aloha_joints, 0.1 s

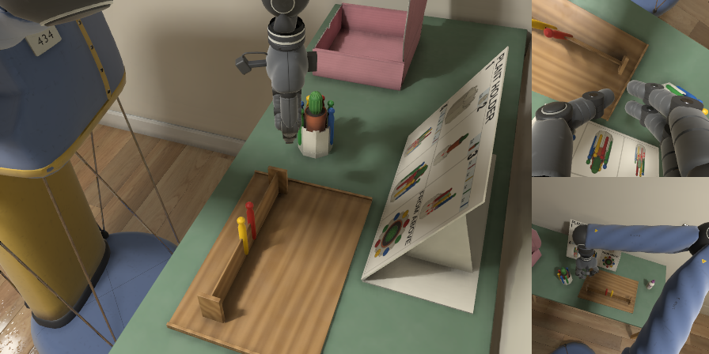R joints 121 25 -112 123 -67 20 81, 602 -31 186, -1 1 -100, -28 96 2, 15, tips 0 -20 177, 15 18 178, -15 18 179. Torso joints 614. Camera 789 -773 806, -22 68 -70, 97 26 -5
[2.114, 0.432, -1.948, 2.148, -1.177, 0.341, 1.412, 0.10, 0.000, -0.020, 0.177, 0.015, 0.018, 0.178, -0.015, 0.018, 0.179, 0.614]

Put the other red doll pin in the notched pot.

[2.140, 0.539, -1.994, 2.231, -1.182, 0.323, 1.248, 0.10, 0.000, -0.020, 0.177, 0.015, 0.018, 0.178, -0.015, 0.019, 0.179, 0.614]
